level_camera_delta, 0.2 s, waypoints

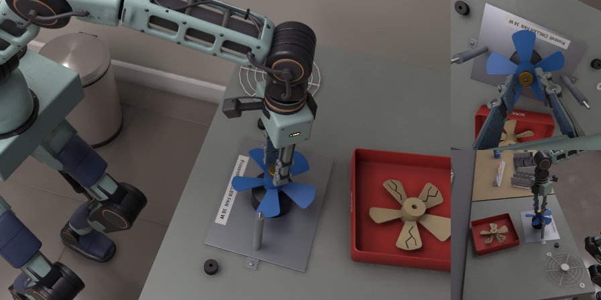R 94 899 603, 0 100 0, -32 0 95, 35. Base. Camera 1018, 0 82 58, 100 0 0

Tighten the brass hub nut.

R500500500500443500500 B500500500
